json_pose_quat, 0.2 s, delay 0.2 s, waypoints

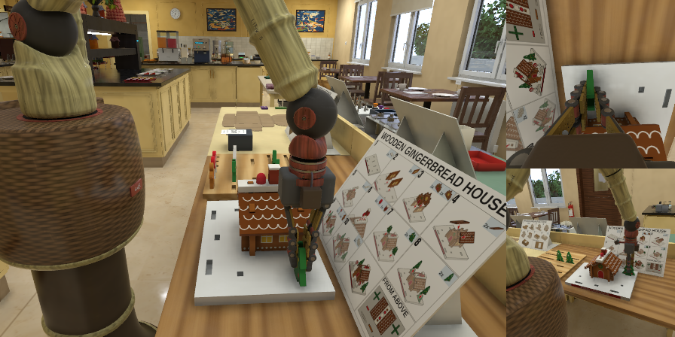R 620 -184 66, 0 0 -100, -98 -20 0, 11. Base. Camera 594 -718 445, -12 93 -35, 99 13 1
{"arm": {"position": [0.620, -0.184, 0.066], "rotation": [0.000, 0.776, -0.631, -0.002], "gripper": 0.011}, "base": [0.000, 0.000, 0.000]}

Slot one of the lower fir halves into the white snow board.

{"arm": {"position": [0.620, -0.183, 0.057], "gripper": 0.000}, "base": [0.000, 0.001, 0.000]}
